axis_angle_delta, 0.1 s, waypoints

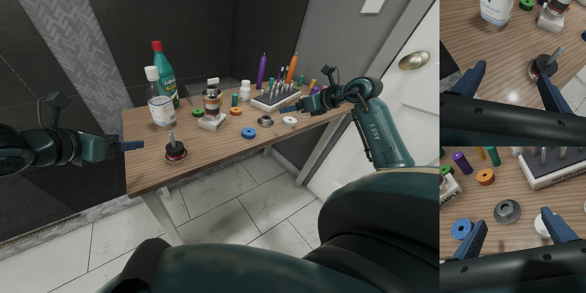R 480 -484 108, 80 15 -58, 17 -98 -1, 84. L 492 87 113, 61 -56 -56, -67 -74 2, 80. Base. Head -23 42. Camera 106 -32 372, 69 -29 -67, -38 -92 0

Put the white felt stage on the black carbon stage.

right position: 0.8 -5.7 -3.1; rotation: 0.01 0.00 -1.00 10.9
left position: 0.0 0.0 0.0
base: 0.0 0.0 0.0
head: 0.2 0.0
